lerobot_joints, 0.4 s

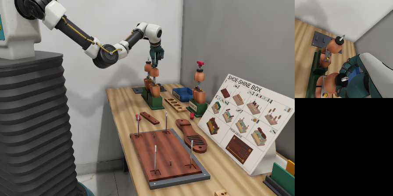R joints 33 29 82 41 -83 -22, 572 -387 259, 0 0 -100, 94 35 0, 27, tips 15 26 124, 23 69 125, 6 68 125, -10 43 56, -22 42 51. Torso joints 453. Base. Camera -636 -1089 536, 80 50 -33, 53 -85 -1
{"j1.pos": 33.4, "j2.pos": 28.5, "j3.pos": 82.4, "j4.pos": 40.8, "j5.pos": -82.6, "j6.pos": -22.3, "grip.pos": 28, "thumb_x.pos": 15.1, "thumb_y.pos": 26.4, "thumb_z.pos": 124.0, "index_x.pos": 23.2, "index_y.pos": 68.5, "index_z.pos": 125.0, "middle_x.pos": 5.9, "middle_y.pos": 68.2, "middle_z.pos": 124.8, "ring_x.pos": -10.0, "ring_y.pos": 43.1, "ring_z.pos": 55.5, "little_x.pos": -22.0, "little_y.pos": 41.9, "little_z.pos": 50.6, "t1.pos": 453.4, "forward.pos": 0.0, "left.pos": 0.0, "turn_left.pos": 0.0}

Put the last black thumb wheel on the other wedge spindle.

{"j1.pos": 31.3, "j2.pos": 15.5, "j3.pos": 85.5, "j4.pos": -2.4, "j5.pos": -84.0, "j6.pos": 25.3, "grip.pos": 13, "thumb_x.pos": 17.7, "thumb_y.pos": 44.6, "thumb_z.pos": 119.0, "index_x.pos": 21.9, "index_y.pos": 58.6, "index_z.pos": 122.3, "middle_x.pos": 6.7, "middle_y.pos": 60.1, "middle_z.pos": 122.6, "ring_x.pos": -10.2, "ring_y.pos": 43.0, "ring_z.pos": 55.6, "little_x.pos": -21.6, "little_y.pos": 41.9, "little_z.pos": 50.7, "t1.pos": 453.4, "forward.pos": -0.2, "left.pos": 0.0, "turn_left.pos": 0.0}
